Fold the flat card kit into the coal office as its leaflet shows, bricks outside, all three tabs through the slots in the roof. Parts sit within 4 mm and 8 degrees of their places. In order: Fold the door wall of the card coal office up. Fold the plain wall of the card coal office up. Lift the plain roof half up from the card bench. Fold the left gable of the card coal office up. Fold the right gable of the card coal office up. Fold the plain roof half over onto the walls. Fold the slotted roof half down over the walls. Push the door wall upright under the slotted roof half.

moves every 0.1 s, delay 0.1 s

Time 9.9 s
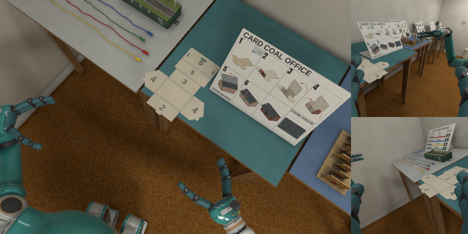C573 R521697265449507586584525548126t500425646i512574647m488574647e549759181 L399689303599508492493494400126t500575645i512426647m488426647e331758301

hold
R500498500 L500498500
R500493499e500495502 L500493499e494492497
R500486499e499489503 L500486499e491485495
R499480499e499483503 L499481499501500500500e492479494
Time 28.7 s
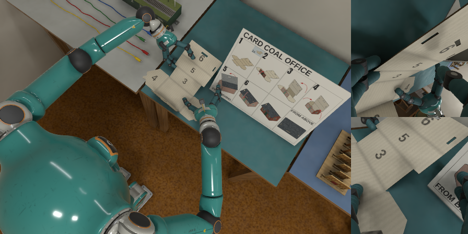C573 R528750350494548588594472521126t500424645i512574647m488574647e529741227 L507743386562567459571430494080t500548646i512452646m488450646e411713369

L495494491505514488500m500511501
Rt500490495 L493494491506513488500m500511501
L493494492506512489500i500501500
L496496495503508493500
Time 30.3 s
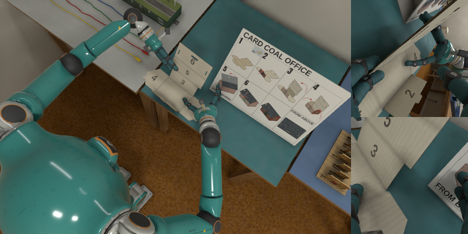C573 R528750350494548588594473521126t500424645i512574647m488574647e529741227 L497735375564552443518418446078t500549646i512452646m488456647e399722369

L483501490508510487500e485516494
L484502490509510487500
L484504489509510488500i500502501
Rt500491496 L484506489510510489500
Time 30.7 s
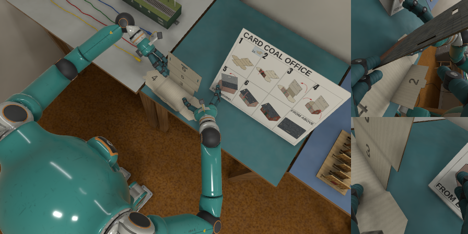C573 R528751350494548588594473522126t500424645i512574647m488574647e529741227 L489734369565546439490426433079t500549646i512452646m488453647e392728366

L485508490510510489500i500502500
L485509490510510489500
L486510492511509489500
Rt500492497 L488511494511509489500
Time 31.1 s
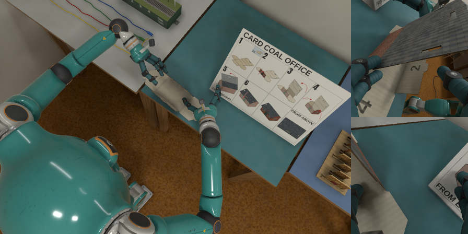C573 R528751350494548588594473522126t500424645i512574647m488574647e529741227 L482737364563545437468442425079t500548646i512453647m488453647e386733364

L490511495510510489500
L492511497510510489500
L494511499511510489500
L495510501510509489500
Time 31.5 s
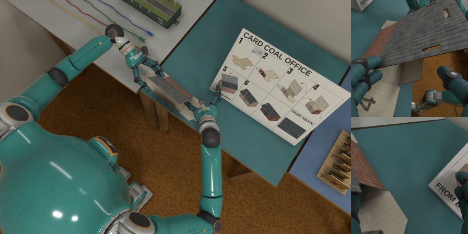C573 R528750350494548588594473522126t500425645i512574647m488574647e529741227 L477741361562546436451460423079t500548646i512453647m488453647e381736361

L497508502507507492500
L498505502504505495500
L500503502502503498500
hold
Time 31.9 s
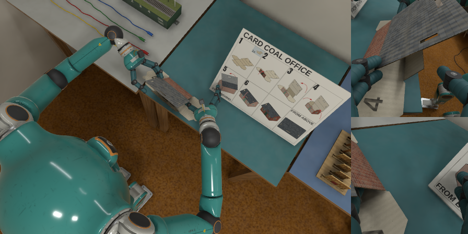C573 R528750350494548588594473522126t500425646i512574647m488574647e529741227 L475744361561545435436479426078t500548646i512453647m488453647e380738361

L501501501
hold
Li500499500
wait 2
L500502501
hold
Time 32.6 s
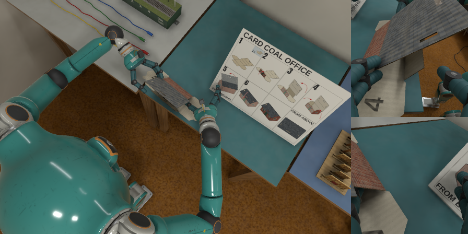C573 R528750350494548588594473522126t500425646i512574647m488574647e529741227 L475744361560546435436480426079t500548646i512452647m488453647e381737361

hold
hold
L491501510
R498518500 L483500518
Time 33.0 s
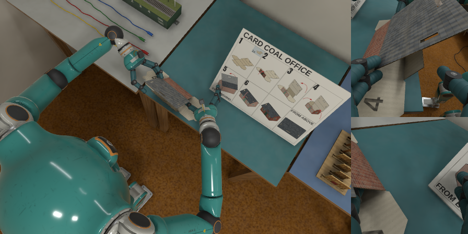C573 R528750350494548588594473522126t500425646i512574647m488574647e529741227 L475745361560546435436480426079t500548646i512452647m488453647e380737361

R498506498497502493500 L487500514499499501500
R498492497497504493500t500496498 L496499505498498503500e499500500
R499478496499503496500t500503501i500497501m500497501 L500498502497496507500
R500469496500501501500t500513505i500493503m500493503e506493505 L500496501496494509500i500501500
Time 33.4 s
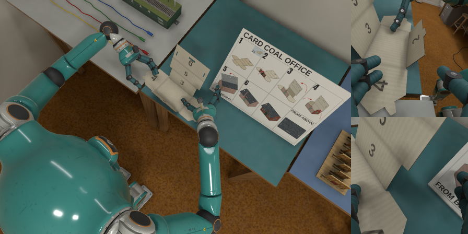C573 R527750350497551586594471520126t500421644i512574647m488574647e529742228 L470745366561546435438477425079t500548646i512452647m488453647e377737362

R502480496498500506500t500523507i500485505m500485505 L499497502495493510500
R503491496497499511500t500503499i500498499m500498499 L499499503494493510500
R504497495496499513500t500497497 L500499503495492510500
R504501495496500514500t500494496i500504496m500504496 L500499502495492511500t500499500i500501500
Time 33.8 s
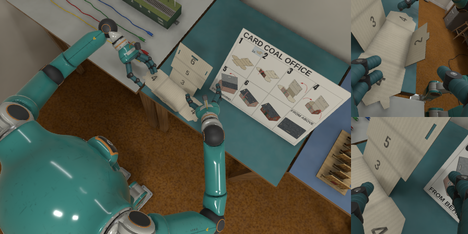C573 R528739347491553585596483520111t500436648i512565649m488565649e532738229 L470742367560550438451462422079t500548646i512453647m488453647e377735363

R502502495495500514500t500500498i500500498m500500498 L500499502494492511500
R502503495495500514500t500504499i500497499m500497499 L500499503494492511500
R502504495494500513500t500504500i500495500m500495500 L501499504494492510500
R502505495493500513500t500508502i500494502m500494502 L501500504494492510500
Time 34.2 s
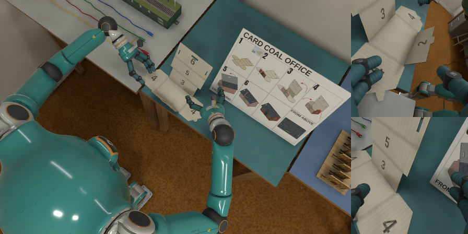C573 R529740345480556580598505521113t500435645i512565647m488565647e534736229 L470741369559555441468448421078t500548646i512453647m488453647e376732365

R501505494493501514500t500501500i500497500m500497500 L501500504495491510500
R501505494492502514500t500501500i500496500m500496500 L501500504495491509500i500501500
R501506494491502513500t500500499 L500500504495492509500i500501500m500501500
R500506494491502512500t500503499i500496499m500496499 L501500504495491510500i500500501
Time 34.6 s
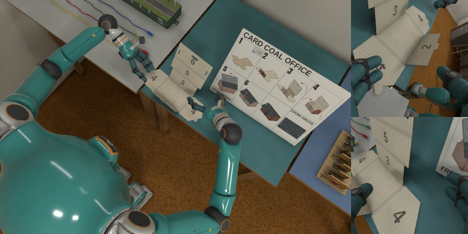C573 R529742342469560574595527517104t500438646i512559647m488559647e535734230 L470741370558558443487438423078t500548646i512454647m488453647e376730367

R499506493490504512500i500496500m500496500 L501501504495491510500i500499500
R500505493490505512500t500507500i500496500m500496500e500499504 L501501505495491509500i500501500
R499504493489505513500t500503500i500495500m500495500 L501501505495491509500i500501500
R498503493488506513500t500507500 L501501505495491509500
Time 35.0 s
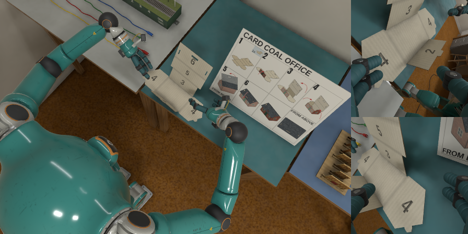C573 R529744339462564567589546506094t500443645i512555647m488555647e536733232 L471741373557562447507432427077t500548646i512454647m488454647e377728368

R499503492487506511500t500502500i500495500m500495500 L500502505495492508500
R499502492488506510500t500506500i500495500m500495500 L500502505495492508500
R499501493488507510500t500504500i500495500m500495500 L501502505495491509500
R498500493487507510500t500506500i500495500m500495500 L501502505495490509500
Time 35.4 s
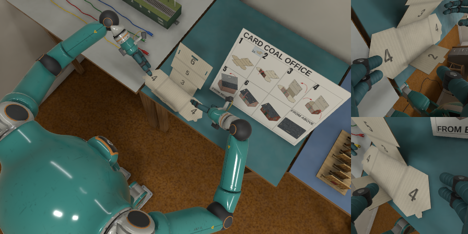C573 R528744336457569558579560487083t500448645i512549647m488549647e538730234 L471741375555566449525428435077t500548646i512454647m488454647e377726370

R498500493486508509500t500502500i500495500m500495500 L501503506495490509500t500496500i500503500m500503500
R499499493487508508500t500506500i500495500m500495500 L501504507495490509500t500501500i500499500m500500499
R499498493487508508500t500508500i500495500m500495500 L500505507496490509500t500500499i500499500e503500500
R498498493486509507500t500506500i500495500m500495500 L500506506496491508500t500501500i500499500m500499500
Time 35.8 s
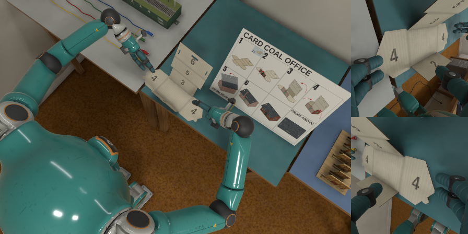C573 R528744332454574548568565465072t500454645i512543647m488543647e540727236 L471743378554569452545428446075t500547646i512455647m488455646e378724371

R498499495489508505500t500502500i500496500m500496500 L501508503497493505500
R499501497492505504500t500503500i500497500m500497500 L501511501499496503500
R499510500t500512499i500491499m500491499e496505504 L501512500
R498518502499501501500t500503500i500498500m500498500 L502511499
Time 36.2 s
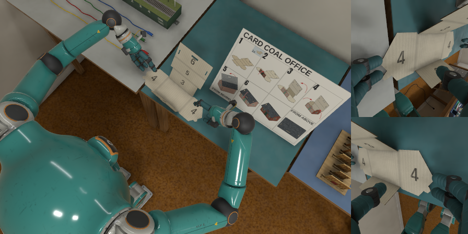C573 R527744330453578541559563449062t500459645i512539647m488539647e541725237 L471746379553572454554430453076t500547646i512454647m488454647e379724370

R498517501t500499500i500501500m500501500 L501509498
R499509500 L501506499
L500505500
R500502501 L500504500499500500500
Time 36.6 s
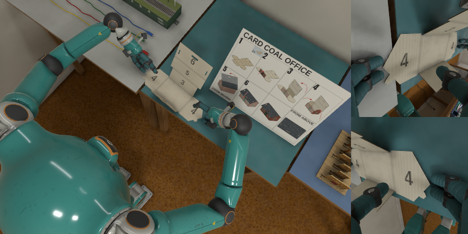C573 R526750330453578541558563449059t500461645i512538646m488538646e539728237 L472749379553572454554430453074t500547646i512456647m488456646e379725370

Li500497500
L501503499m500497500
R499500501 L501503498i500496500m500496500
R494501503 L504502494500501500500i500495500
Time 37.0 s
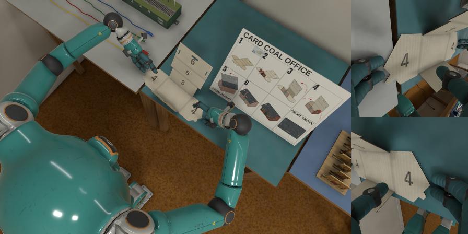C573 R526750331453578541558563449060t500461645i512538646m488538646e539728237 L471749379553572454554430453074t500547646i512456647m488456646e379725370

R489502505 L506501489500502500500m500496500
R490502505 L506501489499502499500
R493501505499501500500 L506501493i500496500m500496501
R495499504498501498500m500501501 L505500495501500501500
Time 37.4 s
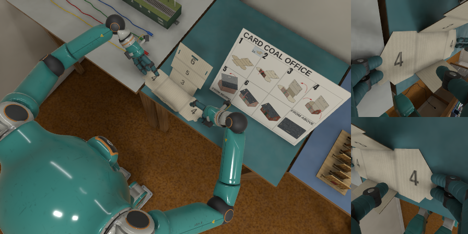C573 R523750332453578542559563449059t500461645i512538646m488538646e538729238 L473749376552572453553430452076t500547646i512454646m488454646e381726370

R496498503497500497500m500500501 L504499495502500503500
R496496503496499496500 L504497495503501504500m500500501
R495493504495500495500m500497500 L505495495505501505500i500502500m500502500
R495492504494500494500i500496500 L505492495506500506500m500504500
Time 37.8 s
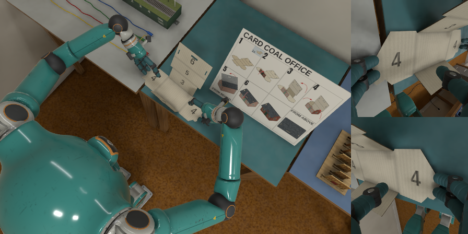C573 R522749333458583537562555445063t500461645i512541647m488542647e539727241 L475748375547577457557436449081t500547646i512449646m488449647e382724371

R495492505494500493500m500495500 L506491495507500507500i500505500m500505500
R494490506494500493500i500495500 L507490493507500507500i500506500m500506500
R492488507494500494500i500494500m500495500 L508488492506500505500i500507500m500507500
R490485509496500495500m500494500 L509485490504500504500i500508500m500508500
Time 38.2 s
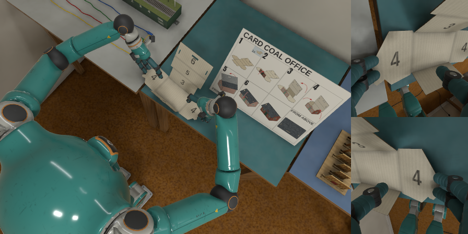C573 R520745335468591528567542440063t500461645i512541647m488541647e541721248 L477744373537586465564449443081t500547646i512450646m488450646e387718373

R488484510497500497500i500493500m500493500 L511483488503500503500i500508500m500508501
R486484512i500492500 L513483487i500509501m500509501
R485486513m500492500e501486513 L514486486m500509501
R487489512503499504500i500491500m500491500e502491505 L513490487496501496500i500509500m500509501
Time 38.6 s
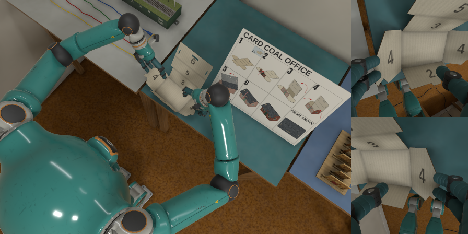C573 R516737338473593524569536438063t500461645i512541647m488541647e540715256 L481736369533589470567455440079t500547646i512452646m488452646e394713375

R490493509507499507500 L510493490492501493500i500509500m500509501
R493496506510500511500 L506496494489500490500
R496498504512500514500i500497500m500497500 L504497496487500487500
R498499502513500515500i500501500m500501500 L501498498486501485500i500499501m500499500
